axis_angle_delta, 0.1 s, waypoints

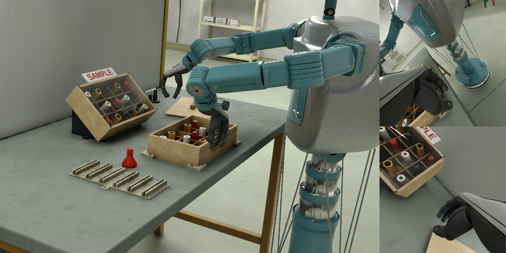R 569 -277 101, 1 2 -100, 92 -40 0, 19, tips 15 30 124, 24 64 125, 6 64 125. L 439 303 111, 0 5 -100, 53 85 4, 24, tips 15 -27 124, 24 -66 125, 6 -66 125. Base. Camera 613 1779 628, -6 -95 -30, -100 4 8

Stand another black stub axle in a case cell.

right position: 4.7 -8.2 -1.0; rotation: -0.08 0.01 1.00 4.8; gripper: 1.9; thumb: 0.0 -0.1 0.0; index: 0.0 -0.1 -0.1; middle: 0.0 0.0 0.0
left position: 0.0 0.0 0.0; rotation: 0.50 -0.57 -0.65 0.9; gripper: 2.4; thumb: 0.0 -0.1 0.0; index: 0.0 0.1 0.0; middle: 0.0 0.1 0.0
base: 0.0 0.0 0.0
